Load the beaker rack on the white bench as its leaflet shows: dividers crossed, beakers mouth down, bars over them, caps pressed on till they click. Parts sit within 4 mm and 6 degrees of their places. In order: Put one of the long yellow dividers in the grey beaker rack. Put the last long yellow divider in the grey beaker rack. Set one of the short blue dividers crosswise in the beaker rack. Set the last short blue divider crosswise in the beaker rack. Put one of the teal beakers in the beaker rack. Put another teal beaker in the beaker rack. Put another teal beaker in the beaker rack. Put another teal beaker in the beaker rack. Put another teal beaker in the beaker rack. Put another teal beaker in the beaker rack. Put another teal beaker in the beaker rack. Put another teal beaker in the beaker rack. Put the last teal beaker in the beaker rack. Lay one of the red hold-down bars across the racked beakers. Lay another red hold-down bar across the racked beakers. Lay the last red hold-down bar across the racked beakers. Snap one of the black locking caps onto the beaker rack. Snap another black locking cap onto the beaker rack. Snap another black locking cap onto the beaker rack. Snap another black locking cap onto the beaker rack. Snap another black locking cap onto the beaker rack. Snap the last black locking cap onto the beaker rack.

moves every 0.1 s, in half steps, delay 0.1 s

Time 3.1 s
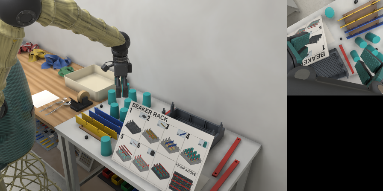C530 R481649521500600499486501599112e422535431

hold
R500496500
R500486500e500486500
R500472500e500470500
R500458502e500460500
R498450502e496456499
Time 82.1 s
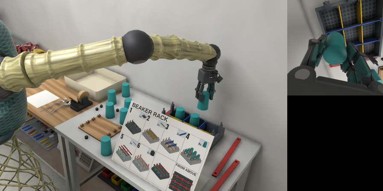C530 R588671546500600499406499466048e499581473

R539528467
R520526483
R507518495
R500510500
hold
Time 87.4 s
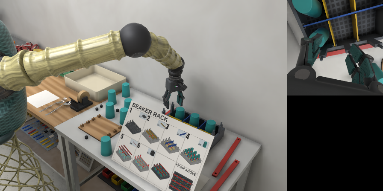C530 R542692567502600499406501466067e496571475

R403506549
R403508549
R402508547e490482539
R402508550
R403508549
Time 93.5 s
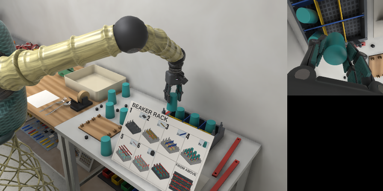C530 R545677554500600499406500466048e494564461

R500502500
hold
hold
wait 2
R497498503
hold
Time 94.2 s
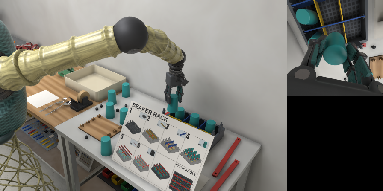C530 R545678554501600499406500466048e494564461

hold
hold
R498516499
R498538499
R499562502e512534510
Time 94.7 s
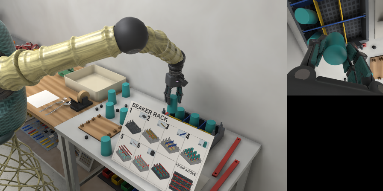C530 R545682554500600499406500466048e494565462

R500576503
R500582500
R499576502
R497562500
R497544500e508528507
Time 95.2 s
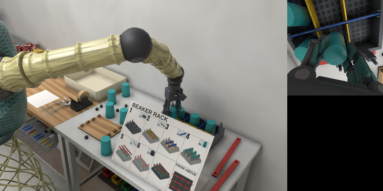C530 R545703554500600499406500466048e498575468

R497532500
R500526500
R500518500
R499508502
R499502502
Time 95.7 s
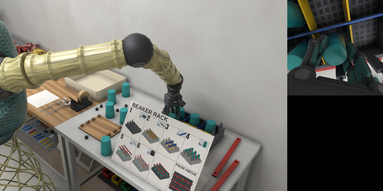C530 R545709554501600499406500466048e499579469

hold
hold
R497500500500500500520
hold
hold
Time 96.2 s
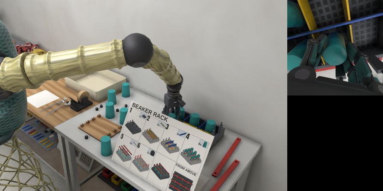C530 R545709554501600499406500466068e499580469

hold
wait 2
R500482500
R500462500
R499442502
R493432502e491468479
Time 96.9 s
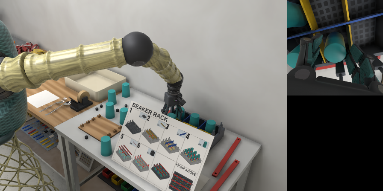C530 R545704554501600499406500466068e498575467

R476438506
R457454510
R433470516
R414480521
R403492524e489470507
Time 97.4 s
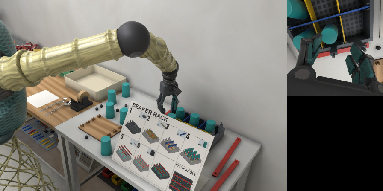C530 R534691557501600499406501466068e494565465

R401500523e492478512
R401506523e493480520
R401510523
R401514523
R401514523
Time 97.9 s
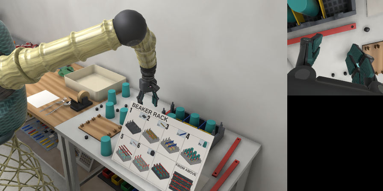C530 R507692563501600499406501466068e492558471

R407514523e493488539
R414516521
R429516515
R444512513
R461508509
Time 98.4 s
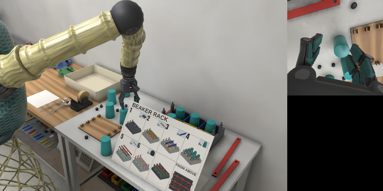C530 R484697568501600499406501466068e489554483

R478504505
hold
R497500500
hold
hold
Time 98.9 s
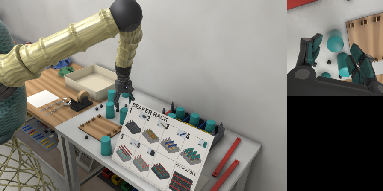C530 R480697569501600499406500466068e489554485

R500518500e509516502
R500536500
R502544501
R500540503
R500532500500500500500
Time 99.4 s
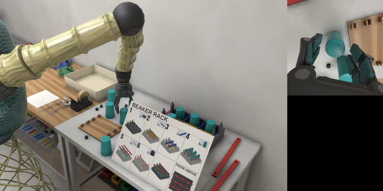C530 R480706569500600499406500466068e491559489

R498526499
R498518499
R500510500
R499504502
hold
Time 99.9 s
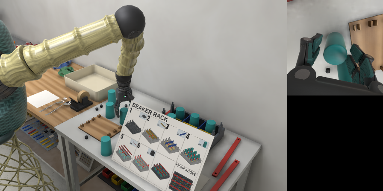C530 R480710569500600499406500466068e491561491

hold
R500500500500500500470
Re504506493
hold
hold
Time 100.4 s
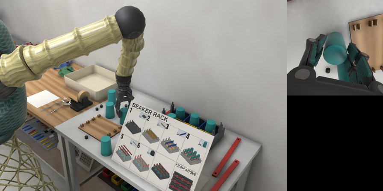C530 R480710569500600499406500466048e492562490

hold
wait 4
R498500499
hold
hold
R500500500
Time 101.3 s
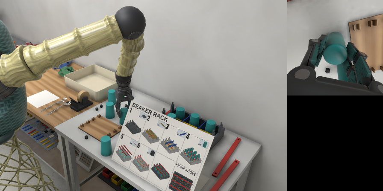C530 R480710568500600499406500466048e492562490

R500496500
R500480500
R504458498
R522436493500502500500
R544424485500504500500e494472437
R564426478500506500500e497480424
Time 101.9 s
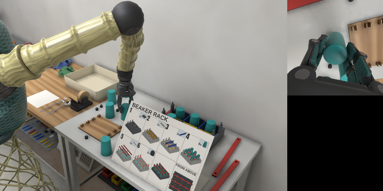C530 R485698567501600500406501467048e490555481

R577434471499508502500e497486426
R584440469499508502500e496490434
R587444469500508500500e495494441
R591450467498508499500e497500445
R594456467498508499500e498504453
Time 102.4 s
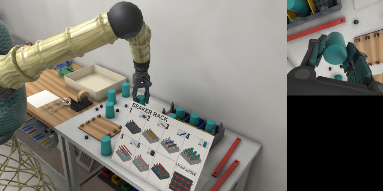C530 R508681558500600499403500474048e490554462

R595462466498508499500e500506460
R595464466500508497500e500508466
R597468467500508497500
R598472466500510500500
R599478464500510500500
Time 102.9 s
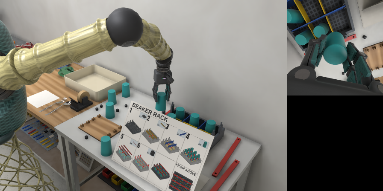C530 R535672549500600499402499482048e490556454

R599486464498510499500e508522491
R599496464498510499500e513530498
R594508467500508497500e515532505
R572524475500506497500
R548534484500504497500
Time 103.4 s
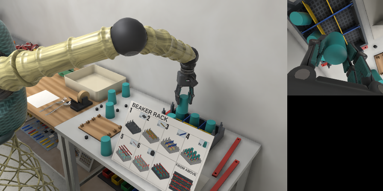C530 R560673540499600499401499490048e493565454

R525530492500502497500
R507522498
R499510502
hold
hold
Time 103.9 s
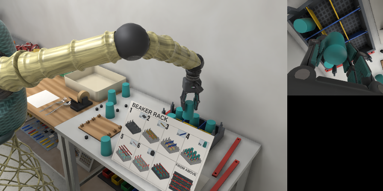C530 R564678538500600499400500491048e495567455

hold
hold
hold
R496498502
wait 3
R499516502
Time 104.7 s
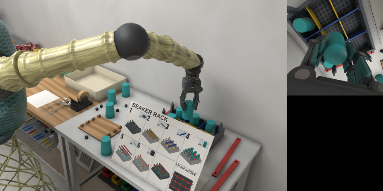C530 R564678539500600499400500491048e495567455

R499536502
R500560503
R500576503503500500500e513542509
R499582502e515548510
R498576499e512542510
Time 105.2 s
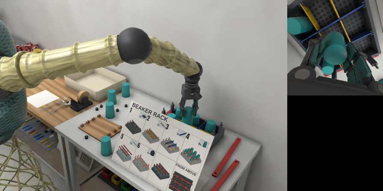C530 R564693539500600500400500491048e497576459

R498560499
R497546500
R497534500
R500526500
R500516500
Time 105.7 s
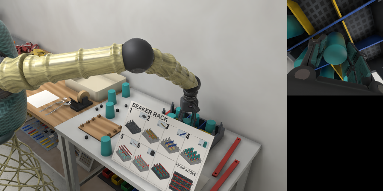C530 R564707539500600500400500491048e499582462

R499508502
R499502502
hold
hold
R497502500500500500520
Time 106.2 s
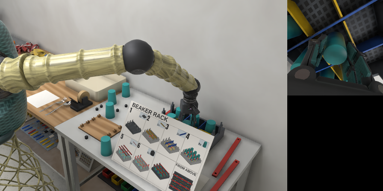C530 R564709539500600500400500491048e499583462

hold
hold
hold
hold
hold
R500478500
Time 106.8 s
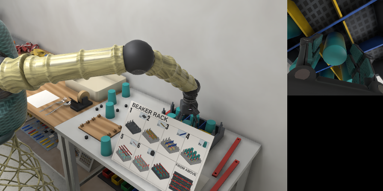C530 R563709539500600500400500491068e499583462

R499456502
R496442505e493474486
R491440511e492472488
R475448529500498500500e493470502
R460460550e495470522
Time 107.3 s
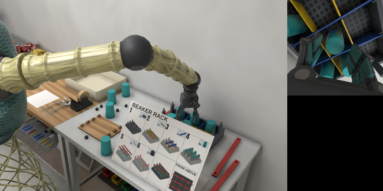C530 R562697540501600500400501491068e497575460

R444474571499496502500e494474537
R436480584497494500500e495476549
R430488585498494499500
R430492585500494500500
R431496586502494501500
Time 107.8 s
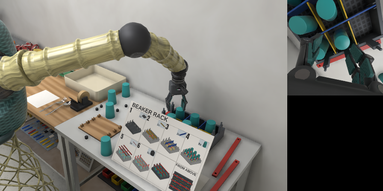C530 R546691560501600500401501486068e496568473

R430498588502494501500e495494561
R431500586500494500500e495498561
R431502583500494500500e491496566
R430504585500494500500e488496569
R431504586500494500500
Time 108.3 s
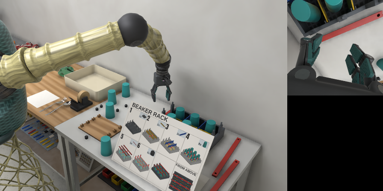C530 R527691584501600500402501480068e493567492

R433504585502494501500
R431504586502494501500e484504571
R433506585500494500500e483508572
R433508585500494500500e479508577
R430508585500494500500e476508574
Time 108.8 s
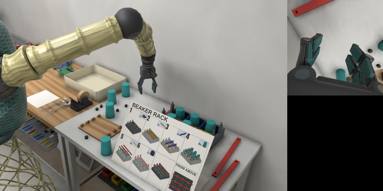C530 R509693607501600499403500475068e488567512

R431506586500494500500e474512573
R433508585500494500500e474518573
R431510583502494501500
R434510583502494501500
R437508580501494498500
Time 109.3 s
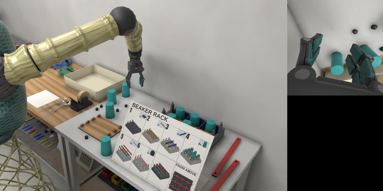C530 R490696631500600499405500469068e480572533

R446508567501494498500e470518559
R457506553e480520541
R473504532500498500500e485512527
R483502520
R492502509
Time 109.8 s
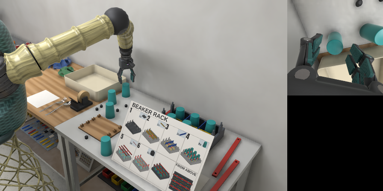C530 R478698645501600499406500466068e474575544

hold
hold
hold
hold
hold
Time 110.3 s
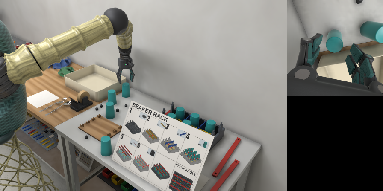C530 R478698646501600499406500466068e474575544

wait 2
R503516500
R502534501
R500544503
R502542501
R500536497
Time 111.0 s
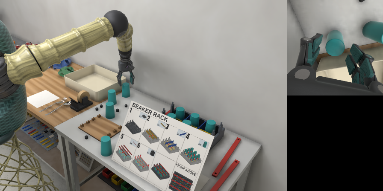C530 R478705646501600499406500466068e473581547

R498526499
R500516500
R500510500
hold
hold
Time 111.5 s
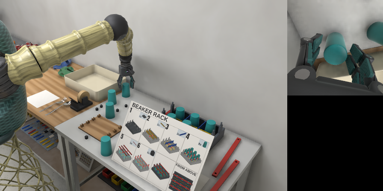C530 R478711646501600499406500466068e473583548

R497500500500500500470
hold
hold
hold
R500500500
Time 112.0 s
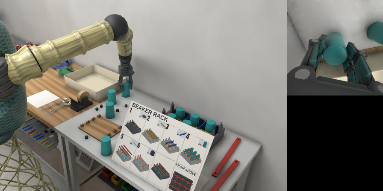C530 R478711646501600499406500466048e473583548

hold
hold
R501480498e505492491
R505462494e508480481
R520452477
R534450458
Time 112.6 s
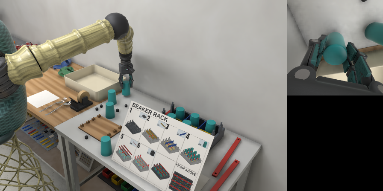C530 R480704644501600499406501466048e475579544

R549450442
R560456430e534466426
R564462423
R564464423
R564468423e528478424
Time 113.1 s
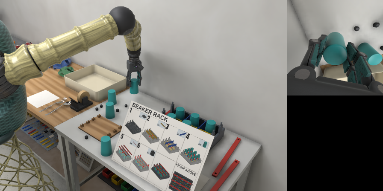C530 R496693625501600500406500466048e483569525

R565468424e527482423
R565472421e524484423
R566472423500500500500
R566476423
R565476421e517492428
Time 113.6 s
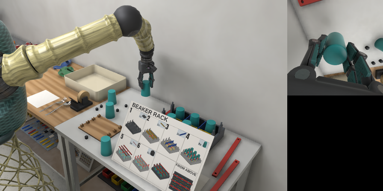C530 R514685604500600500406500466048e490564504

R564476423e516496426
R565478421e513496430
R568480421e510498433
R566480423e509500434
R565480421e508502436
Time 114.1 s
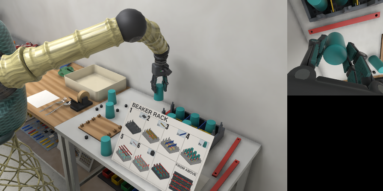C530 R532679582500600500406500466048e493564484

R566482420e507504437
R566484420e505506441
R566484420e504508443
R566484423e503510447
R566486423e502510449
